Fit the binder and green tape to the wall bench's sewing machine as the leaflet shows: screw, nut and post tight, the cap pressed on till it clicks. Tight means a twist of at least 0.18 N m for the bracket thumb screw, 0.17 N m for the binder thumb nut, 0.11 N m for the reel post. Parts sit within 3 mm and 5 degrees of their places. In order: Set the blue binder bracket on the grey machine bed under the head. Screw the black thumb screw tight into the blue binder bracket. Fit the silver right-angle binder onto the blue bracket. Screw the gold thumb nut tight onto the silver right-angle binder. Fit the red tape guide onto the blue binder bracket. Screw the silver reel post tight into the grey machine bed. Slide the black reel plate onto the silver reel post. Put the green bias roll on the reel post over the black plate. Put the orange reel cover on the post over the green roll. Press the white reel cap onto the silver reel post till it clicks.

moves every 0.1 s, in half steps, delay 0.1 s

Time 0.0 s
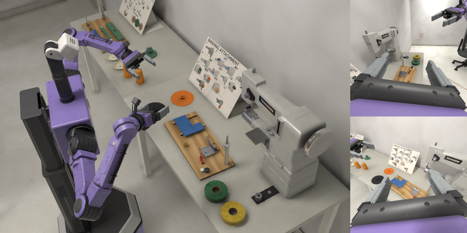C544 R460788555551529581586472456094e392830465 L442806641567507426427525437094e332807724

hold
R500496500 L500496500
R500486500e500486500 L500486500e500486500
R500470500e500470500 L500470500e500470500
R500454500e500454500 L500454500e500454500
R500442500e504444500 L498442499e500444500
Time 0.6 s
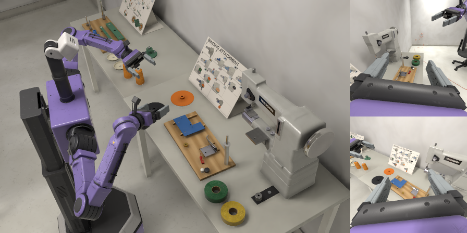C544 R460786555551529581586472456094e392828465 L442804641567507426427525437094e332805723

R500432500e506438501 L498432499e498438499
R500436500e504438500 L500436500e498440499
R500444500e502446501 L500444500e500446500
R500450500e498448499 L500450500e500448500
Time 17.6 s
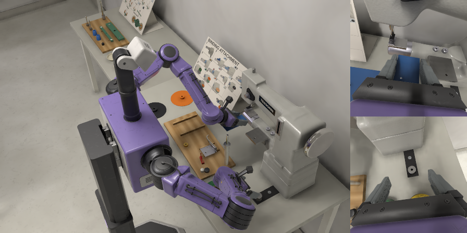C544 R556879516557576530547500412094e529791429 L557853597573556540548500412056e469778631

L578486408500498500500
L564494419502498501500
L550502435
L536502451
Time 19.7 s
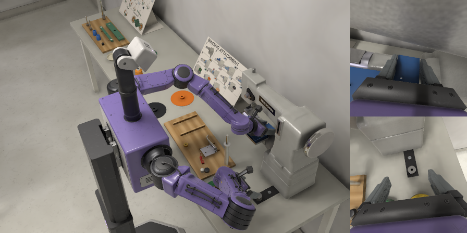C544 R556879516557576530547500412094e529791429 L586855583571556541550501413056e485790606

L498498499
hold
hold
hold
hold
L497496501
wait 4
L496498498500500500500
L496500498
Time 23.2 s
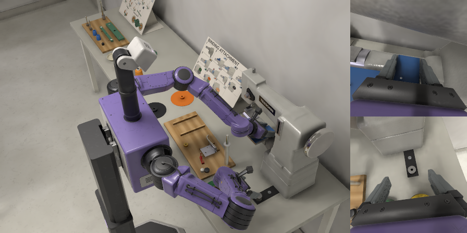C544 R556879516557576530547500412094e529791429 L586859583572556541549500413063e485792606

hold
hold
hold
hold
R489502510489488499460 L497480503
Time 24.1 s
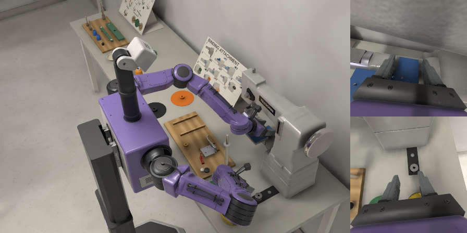C544 R553881519553579529557491419047e532790434 L585854583572556541549500413066e485789608

R442518555447430500500 L407482554488498501500
R441518556449426501500 L395494566488496503500
R439518556452424504500 L390500575489498506500
R439518556455422506500 L392506580490498508500
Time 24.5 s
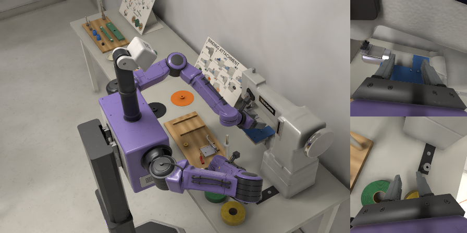C544 R544884528543587523583471453038e540784452 L572850591572558538551495414066e477782622

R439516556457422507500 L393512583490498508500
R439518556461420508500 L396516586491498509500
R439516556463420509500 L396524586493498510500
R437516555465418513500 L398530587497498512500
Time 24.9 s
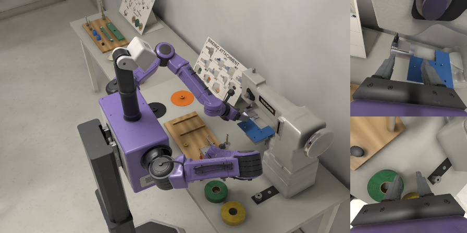C544 R534887537531594517595468502038e541778471 L554852604569564535552492415066e462779638

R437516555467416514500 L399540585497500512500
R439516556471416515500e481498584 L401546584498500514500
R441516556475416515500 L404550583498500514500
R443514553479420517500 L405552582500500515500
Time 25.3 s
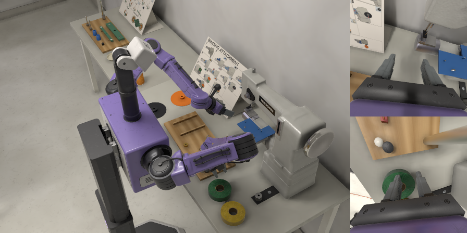C544 R523890546518598509584480551038e539776488 L538857619564569534552493415066e445780648

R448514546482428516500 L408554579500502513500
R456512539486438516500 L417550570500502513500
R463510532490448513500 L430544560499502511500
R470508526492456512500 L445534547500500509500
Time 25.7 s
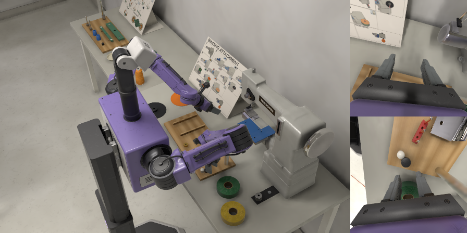C544 R514892554506600503556494583038e535778499 L522866632559574533552497415066e429783653

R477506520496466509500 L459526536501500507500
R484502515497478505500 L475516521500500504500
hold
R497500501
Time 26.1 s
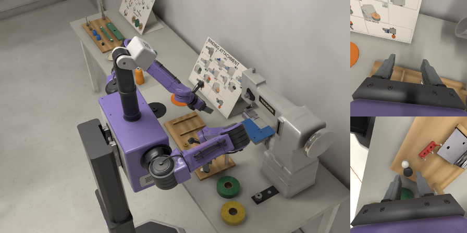C544 R510893558500600500537500593038e534780503 L515871639556576533552500414066e421784654

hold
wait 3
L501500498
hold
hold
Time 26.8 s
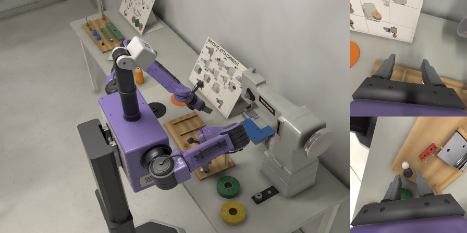C544 R510893559500600500535500594038e534780503 L514871640556576533552499414066e420784654

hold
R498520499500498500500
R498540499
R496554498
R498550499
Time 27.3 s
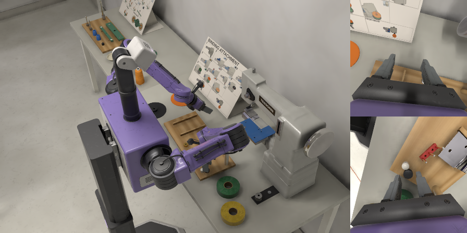C544 R510896558500600500535500594038e533782504 L514871639556576533552499414066e421784654

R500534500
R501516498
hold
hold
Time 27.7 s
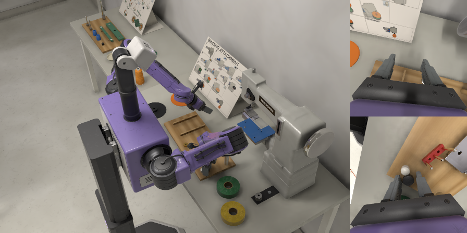C544 R510903558500600500535500594038e533787505 L514871640556576533552499414066e421784654

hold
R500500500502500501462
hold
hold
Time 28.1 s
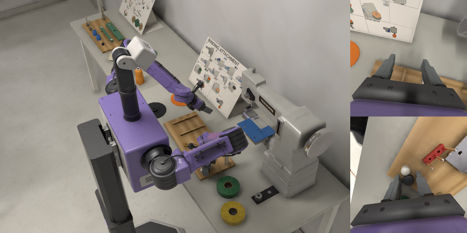C544 R510903558500600500535500594026e533787505 L514871640556576533552499414066e421784654

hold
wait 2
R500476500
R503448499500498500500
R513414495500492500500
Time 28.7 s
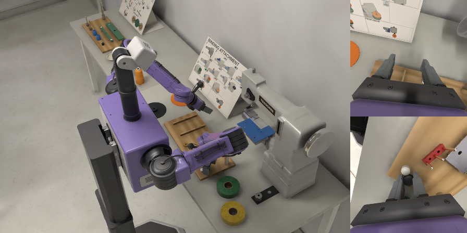C544 R509902558500600500535500594024e533787504 L514871640556576533552499414066e421784654

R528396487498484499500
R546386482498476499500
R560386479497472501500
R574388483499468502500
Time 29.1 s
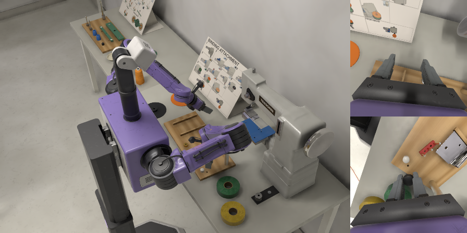C544 R513886557500600501528499596024e535775498 L514871640556576533552499414066e421784654

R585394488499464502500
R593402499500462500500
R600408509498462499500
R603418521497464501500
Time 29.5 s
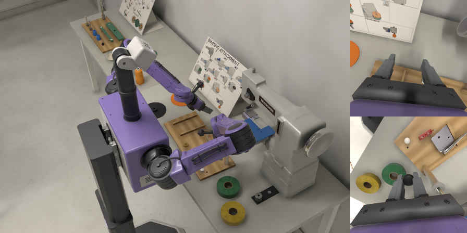C544 R527868555500600501508499600024e536764487 L514871639556576533552499414066e421784654

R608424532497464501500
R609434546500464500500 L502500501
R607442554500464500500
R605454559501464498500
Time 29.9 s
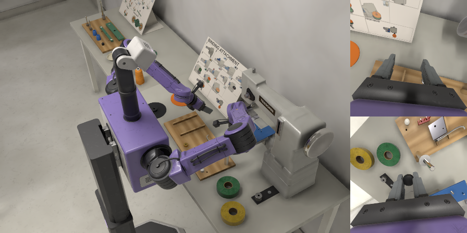C544 R544855559499600500487500599024e536762485 L514871639556576533552499414066e421784654

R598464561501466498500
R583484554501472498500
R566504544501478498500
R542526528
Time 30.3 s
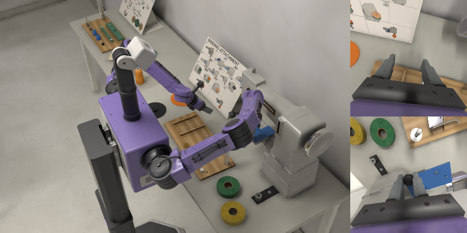C544 R561849569499600500468500595024e534766494 L514871640556576533552500414066e421784654

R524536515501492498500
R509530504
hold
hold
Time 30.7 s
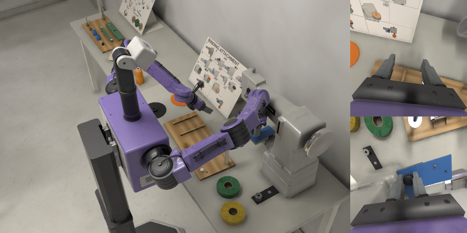C544 R566853573499600500463500593024e534772500 L514871640555576533552499414066e421784654

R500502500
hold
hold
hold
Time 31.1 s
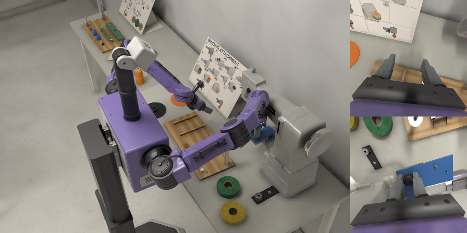C544 R566854573500600500462500593024e534773500 L514871640556576533552499414066e421784654

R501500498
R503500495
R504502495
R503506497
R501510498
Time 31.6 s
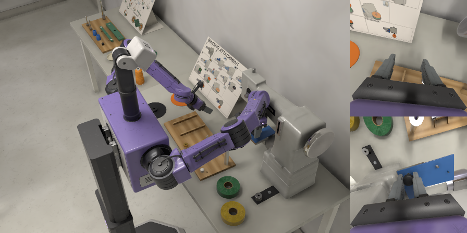C544 R567854572500600500462500593024e534773500 L514871640556576533552499414066e421784654

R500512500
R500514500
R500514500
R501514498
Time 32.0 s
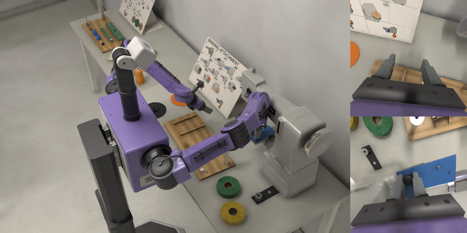C544 R567856572499600500463500593024e534774500 L514871640556576533552499414066e421784654

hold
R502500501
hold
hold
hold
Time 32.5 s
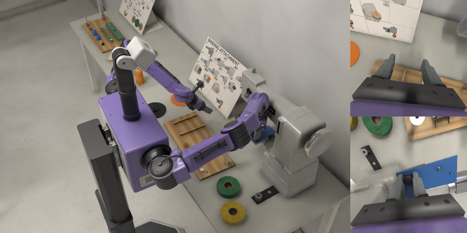C544 R567857572499600500462500593024e534774500 L514871639556576533552499414066e421784654

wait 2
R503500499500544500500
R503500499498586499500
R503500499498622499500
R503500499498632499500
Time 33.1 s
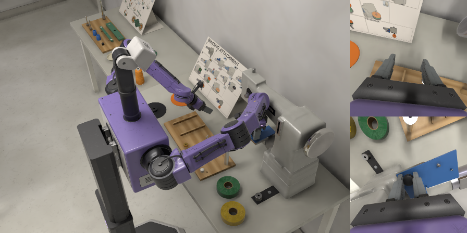C544 R567857572499600500481500598024e534774500 L514871640556576533552499414066e421784654

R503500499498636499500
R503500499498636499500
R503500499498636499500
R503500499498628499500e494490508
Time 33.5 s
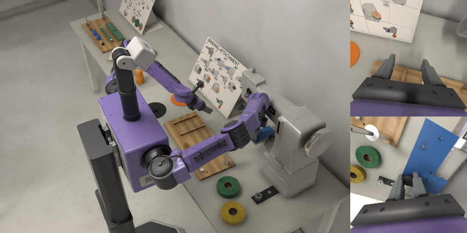C544 R567857572499600500554500584024e534774500 L514871640556576533552499414066e421784654

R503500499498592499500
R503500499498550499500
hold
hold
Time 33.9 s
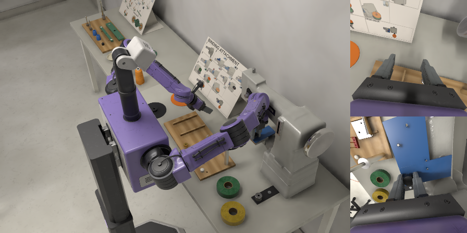C544 R567857572500600500591500541024e534773501 L514871640556576533552499414066e421784654

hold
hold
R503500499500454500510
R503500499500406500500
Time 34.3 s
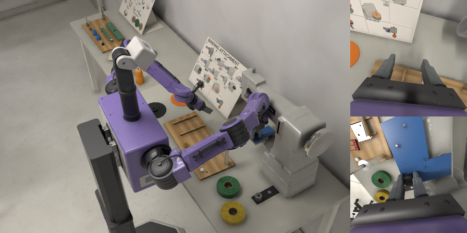C544 R567857572500600500592500539024e533773501 L514871640556576533552499414066e421784654

R502500501499368502500
R500500500499356502500
R499500502500354500500
R499502502499354502500
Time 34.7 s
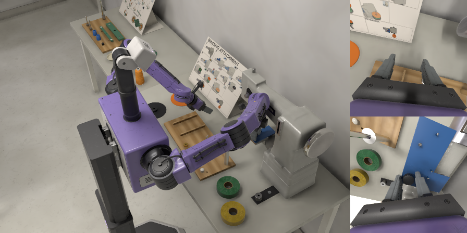C544 R567857572500600500544500590034e534774500 L514871639556576533552500414066e421784654

R500500500499352502500
R501500498500360500500
R499500497500400500500
R498500499500446500500
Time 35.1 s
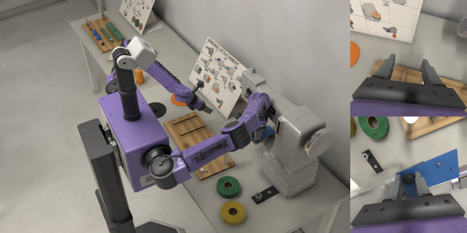C544 R567857572500600500464500593034e534775500 L514871640556576533552499414066e421784654

hold
hold
hold
hold
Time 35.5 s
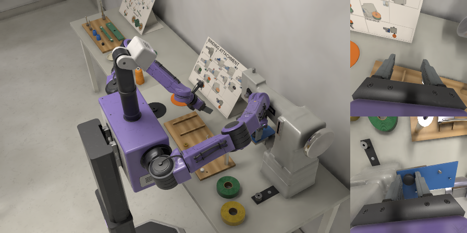C544 R567857572500600499451500587034e534775500 L514871640556576533552499414066e421784654

R500500500500546500466
R500500500500594500500e496492505
R500500500500632500500
R500500500498644499500
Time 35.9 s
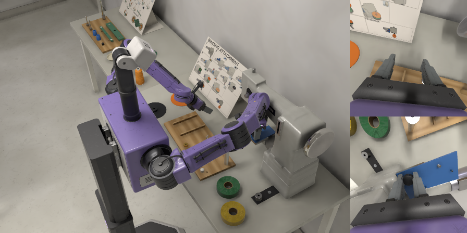C544 R567857572499600500479500598024e534775500 L514871640556576533552499414066e421784654

R500500500498646499500
R500500500498646499500
R500500500498646499500
R500500500500640500500
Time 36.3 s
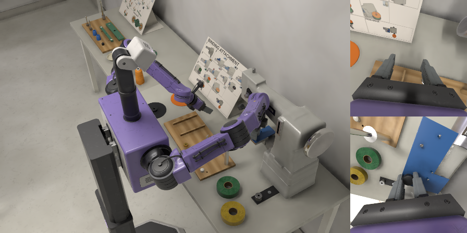C544 R567857572500600499558501581024e534774501 L514871639556576533552500414066e421784654

R502500501501602503500
hold
hold
R502500501500504500500
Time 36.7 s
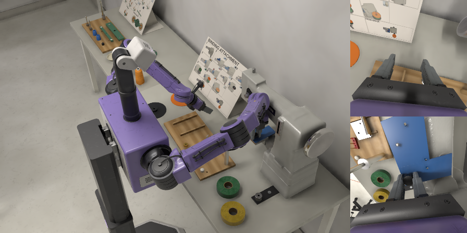C544 R567857572500600499592501539024e534774501 L514871639556576533552499414066e421784654

hold
hold
hold
R500500500500500500500
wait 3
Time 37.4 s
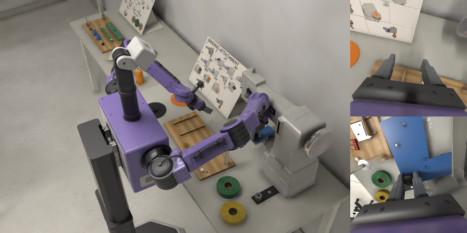C544 R567857572500600499592501538024e534773501 L514871640556576533552499414066e421784654

hold
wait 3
R502500501500452500510
R501500503500406500500
R502500501502368501500
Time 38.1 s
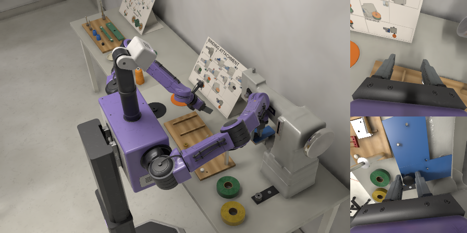C544 R567857572500600499587501549034e534774501 L514871640556576533552499414066e421784654

R500500500501356503500
R500500500501354503500
R500500500499354502500
R499500502500354500500
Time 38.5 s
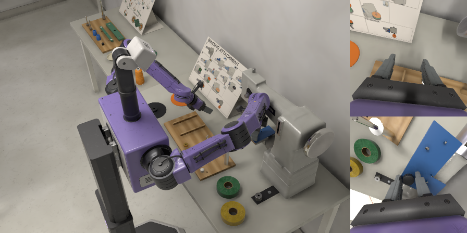C544 R567857572499600500524500597034e534775500 L514871639556576533552500414066e421784654

R500500500500360500500
R498500499500398500500
hold
hold
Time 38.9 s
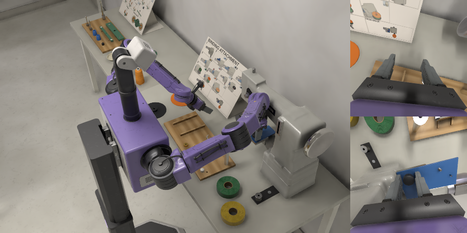C544 R567857572500600500454500589034e535776500 L514871640556576533552499414066e421784654

hold
hold
hold
R500500500500546500466
R500500500500594500500e496492505
